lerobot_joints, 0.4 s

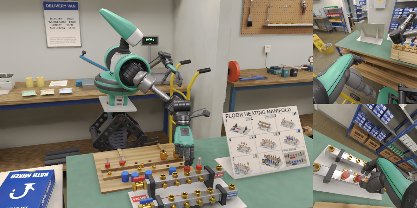R joints 55 24 86 97 -50 -76 -8, 121 -765 148, 0 0 -100, -24 -97 0, 21, tips 15 29 125, 24 65 125, 6 65 126, -10 41 63, -21 39 57. L joints 45 45 -33 129 89 -76 27, 336 22 263, -39 -38 -84, -66 75 -3, 96, tips 15 12 123, 21 -106 124, 4 -106 125, -13 -107 122, -28 -104 102. Torso joints 296. Base. Camera -313 -1709 724, 29 90 -31, 95 -30 1
{"right_j1.pos": 54.8, "right_j2.pos": 23.7, "right_j3.pos": 86.3, "right_j4.pos": 97.2, "right_j5.pos": -49.6, "right_j6.pos": -75.5, "right_j7.pos": -8.2, "right_grip.pos": 22, "right_thumb_x.pos": 14.6, "right_thumb_y.pos": 28.7, "right_thumb_z.pos": 124.7, "right_index_x.pos": 24.1, "right_index_y.pos": 64.8, "right_index_z.pos": 125.4, "right_middle_x.pos": 6.3, "right_middle_y.pos": 65.0, "right_middle_z.pos": 125.7, "right_ring_x.pos": -9.9, "right_ring_y.pos": 40.8, "right_ring_z.pos": 63.0, "right_little_x.pos": -21.2, "right_little_y.pos": 39.2, "right_little_z.pos": 56.5, "left_j1.pos": 45.1, "left_j2.pos": 44.9, "left_j3.pos": -33.1, "left_j4.pos": 128.7, "left_j5.pos": 89.0, "left_j6.pos": -75.9, "left_j7.pos": 26.6, "left_grip.pos": 100, "left_thumb_x.pos": 15.1, "left_thumb_y.pos": 12.0, "left_thumb_z.pos": 123.1, "left_index_x.pos": 21.1, "left_index_y.pos": -105.7, "left_index_z.pos": 124.2, "left_middle_x.pos": 4.0, "left_middle_y.pos": -106.2, "left_middle_z.pos": 125.3, "left_ring_x.pos": -12.5, "left_ring_y.pos": -106.9, "left_ring_z.pos": 121.5, "left_little_x.pos": -28.1, "left_little_y.pos": -104.4, "left_little_z.pos": 102.2, "t1.pos": 295.9, "forward.pos": 0.0, "left.pos": 0.0, "turn_left.pos": 0.0}

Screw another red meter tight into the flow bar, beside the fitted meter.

{"right_j1.pos": 49.1, "right_j2.pos": 34.3, "right_j3.pos": 93.9, "right_j4.pos": 92.5, "right_j5.pos": -19.1, "right_j6.pos": -94.0, "right_j7.pos": -58.0, "right_grip.pos": 22, "right_thumb_x.pos": 14.7, "right_thumb_y.pos": 28.8, "right_thumb_z.pos": 124.8, "right_index_x.pos": 24.1, "right_index_y.pos": 64.9, "right_index_z.pos": 125.4, "right_middle_x.pos": 6.3, "right_middle_y.pos": 64.9, "right_middle_z.pos": 125.7, "right_ring_x.pos": -9.9, "right_ring_y.pos": 40.5, "right_ring_z.pos": 65.9, "right_little_x.pos": -21.2, "right_little_y.pos": 39.2, "right_little_z.pos": 58.8, "left_j1.pos": 45.1, "left_j2.pos": 44.9, "left_j3.pos": -33.1, "left_j4.pos": 128.7, "left_j5.pos": 88.9, "left_j6.pos": -75.9, "left_j7.pos": 26.6, "left_grip.pos": 100, "left_thumb_x.pos": 15.1, "left_thumb_y.pos": 12.0, "left_thumb_z.pos": 123.1, "left_index_x.pos": 21.1, "left_index_y.pos": -105.7, "left_index_z.pos": 124.2, "left_middle_x.pos": 4.0, "left_middle_y.pos": -106.2, "left_middle_z.pos": 125.3, "left_ring_x.pos": -12.5, "left_ring_y.pos": -106.9, "left_ring_z.pos": 121.5, "left_little_x.pos": -28.1, "left_little_y.pos": -104.4, "left_little_z.pos": 102.2, "t1.pos": 295.9, "forward.pos": 0.0, "left.pos": 0.0, "turn_left.pos": 0.0}
